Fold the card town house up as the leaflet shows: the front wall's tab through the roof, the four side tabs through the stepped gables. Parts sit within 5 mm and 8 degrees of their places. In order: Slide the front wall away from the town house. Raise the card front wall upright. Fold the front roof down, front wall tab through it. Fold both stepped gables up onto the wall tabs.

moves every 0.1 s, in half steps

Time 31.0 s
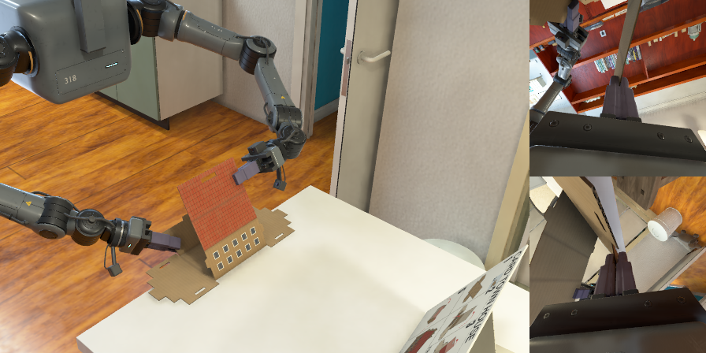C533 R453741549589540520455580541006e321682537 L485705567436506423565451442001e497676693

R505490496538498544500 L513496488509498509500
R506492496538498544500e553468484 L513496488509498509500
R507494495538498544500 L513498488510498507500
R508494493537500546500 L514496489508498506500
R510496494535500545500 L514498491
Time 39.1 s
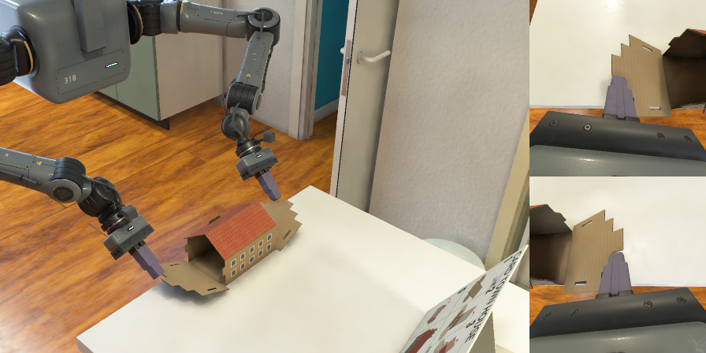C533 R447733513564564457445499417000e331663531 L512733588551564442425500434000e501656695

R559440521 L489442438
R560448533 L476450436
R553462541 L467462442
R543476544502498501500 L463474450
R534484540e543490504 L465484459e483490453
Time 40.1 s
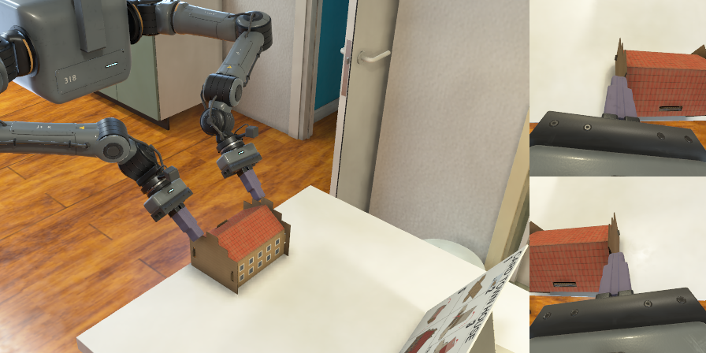C533 R468717527564564458445500416000e351658532 L501717565550564442424500435000e495651673

R504500506 L494500495
hold
hold
hold
R495500493 L507500508
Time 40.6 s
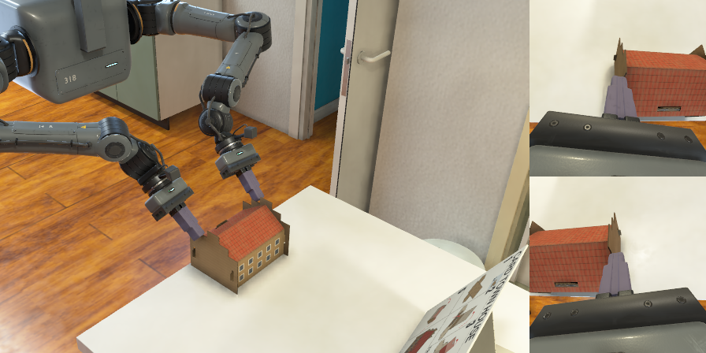C533 R468717527564564458445500416000e352658532 L501717564550564442425500434000e495651672

R482498482501498498540 L516498522500500500540
R456490475500500500540 L518488548500500500540
R436478481500500500540 L509478565500500500540
R423470497500500500540 L492472577500500500540
R419468513500500500540 L476468578500500500540
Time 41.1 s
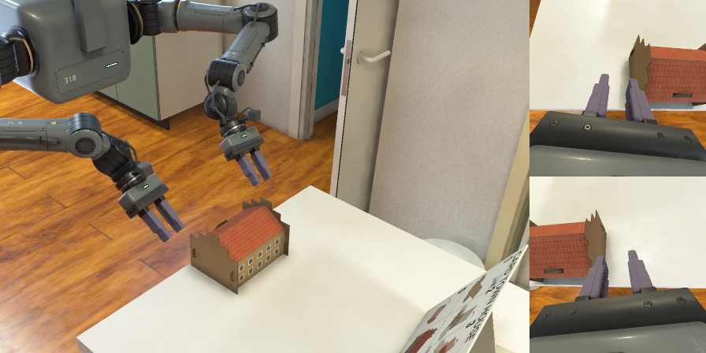C533 R452712524564564458445500416039e338656530 L502712580550564442424500434034e499649685

R431472521500500500528 L469472565500500500532e508476542
R449480521 L471480548
R473490513 L483488525
R491498504 L495496506502500501500
hold
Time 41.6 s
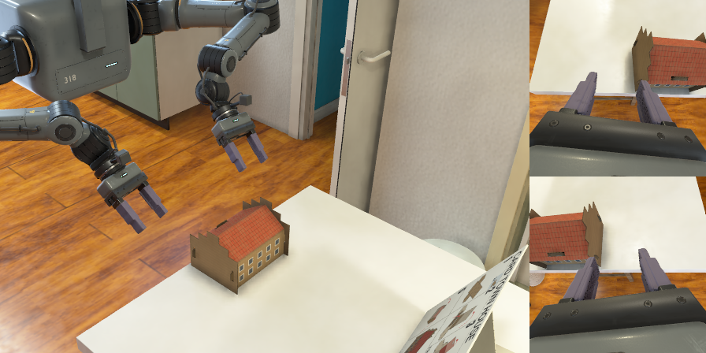C533 R443708528564564458446500416060e327654531 L497708589550564442424500435059e500645692

hold
hold
hold
hold
hold
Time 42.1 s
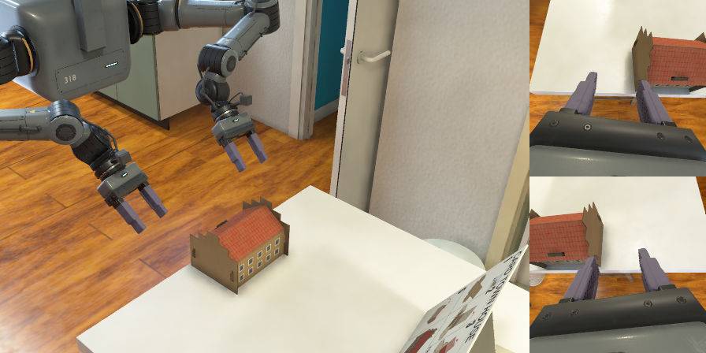C533 R443708528564564458445500416060e327654531 L497708589550564442424500435059e500645692

hold
hold
hold
hold
hold
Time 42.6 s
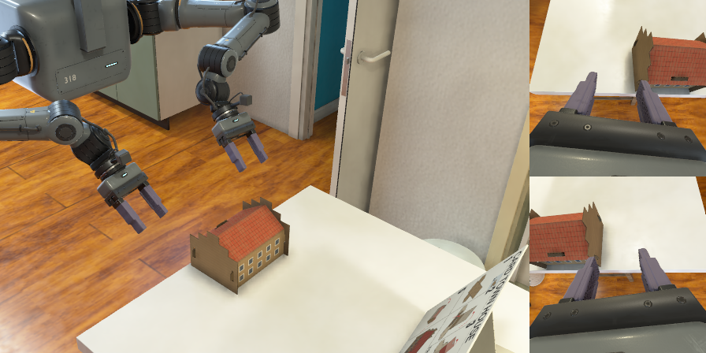C533 R443708528564564458445500416060e327654531 L497708589550564442424500435059e500645692

done
